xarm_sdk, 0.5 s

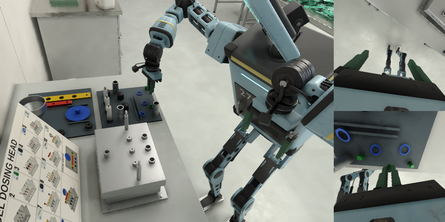R 313 -468 861, 1 0 -100, 0 -100 0, 11. L 361 175 1122, -1 0 -100, 0 -100 0, 110. Base. Camera 882 387 1612, -48 -59 -65, -82 57 8
right.set_servo_cartesian([312.9, -467.8, 861.0, 179.8, -0.6, 0.0])
right.set_gripper_position(86)
left.set_servo_cartesian([361.3, 175.4, 1122.1, -179.9, 0.5, 0.1])
left.set_gripper_position(850)
base.move(0.0, 0.0, 0.0)

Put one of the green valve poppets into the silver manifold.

right.set_servo_cartesian([357.1, -393.5, 916.2, 180.2, -0.4, -0.2])
right.set_gripper_position(62)
left.set_servo_cartesian([361.3, 175.5, 1122.1, -179.9, 0.5, 0.1])
base.move(0.0, 0.1, 0.0)
